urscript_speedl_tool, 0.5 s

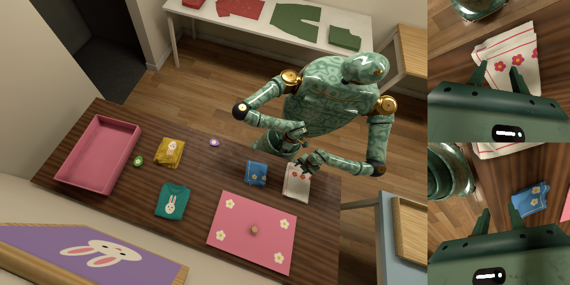R 439 979 418, -5 99 -15, -33 -15 -93, 40. L 583 1061 332, 0 100 1, 60 1 -80, 50. Base. Camera 1124, 4 90 42, 100 -5 0

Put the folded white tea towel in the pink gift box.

speedl(in_tool([0.000, 0.000, 0.000, 0.00, 0.00, 0.00]), a=5) # right
rq_move(163) # right
speedl(in_tool([0.003, 0.016, -0.002, 0.00, 0.00, -0.07]), a=5) # left
rq_move(139) # left
set_base([0.000, 0.000, 0.000])
